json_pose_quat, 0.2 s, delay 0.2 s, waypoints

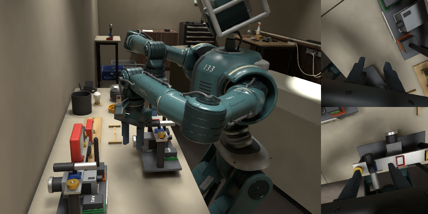R 304 29 253, 1 0 -100, -1 -100 0, 60. L 389 178 200, 1 -1 -100, 73 -68 1, 42. Base. Camera 453 989 628, -17 -92 -35, -99 17 4
{"right": {"position": [0.304, 0.029, 0.253], "rotation": [0.000, -1.000, 0.003, -0.004], "gripper": 0.060}, "left": {"position": [0.389, 0.178, 0.200], "rotation": [0.005, 0.916, 0.400, 0.001], "gripper": 0.042}, "base": [0.000, 0.000, 0.000]}

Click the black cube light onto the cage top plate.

{"right": {"position": [0.410, -0.019, 0.223], "rotation": [0.005, -1.000, 0.007, -0.004]}, "left": {"position": [0.389, 0.177, 0.200]}}
